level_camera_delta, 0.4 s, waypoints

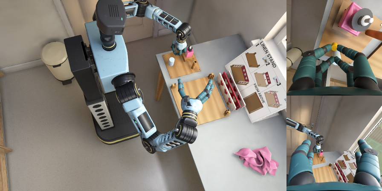R 234 938 419, 26 7 96, 89 -41 -21, 112, tips 19 -66 131, 19 66 131, -19 66 131, -19 -66 131. L 244 1379 851, -1 100 -2, 65 -1 -76, 8, tips 18 12 129, 19 -12 130, -19 -4 131, -19 5 130. Base. Camera 1475, 1 93 36, 100 -1 0

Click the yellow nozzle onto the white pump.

R499500500500500500500 L539425503500500501492t500475486i500538471m500539466r500462468 B500500500
